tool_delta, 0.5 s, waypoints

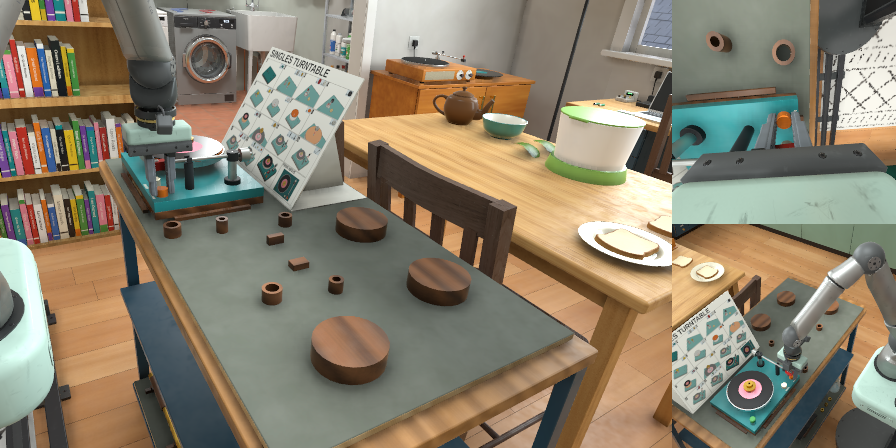R -298 379 866, 0 100 0, -85 0 -53, 21. Base. Camera 1249, 4 44 90, 100 -8 0

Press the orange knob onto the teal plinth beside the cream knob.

R500500511500500500479
